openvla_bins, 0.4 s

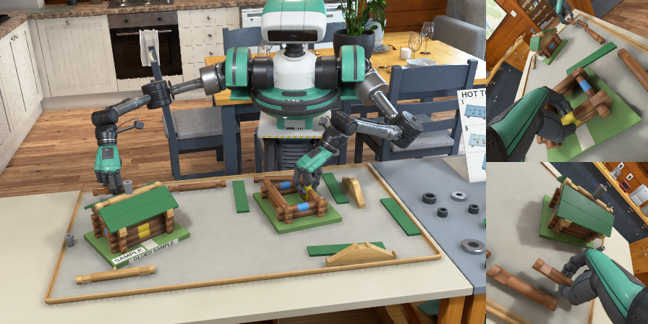R -391 81 1635, 1 85 53, 17 52 -84, 15, tips 15 31 124, 23 60 125, 7 61 125, -10 40 62, -21 40 56. L 194 79 1561, 6 91 41, 96 -16 24, 19, tips 15 -29 125, 23 -63 125, 6 -63 126, -10 -43 56, -22 -42 51. Base. Camera 1627, -4 -90 -42

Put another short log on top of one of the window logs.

179 88 94 127 126 128 0 128 128 128 128 128 128 128 128 128 128 129 126 128 128 126 137 102 118 128 125 127 82 128 134 128 128 124 128 128 123 127 128 130 131 128 129 130 128 128 128
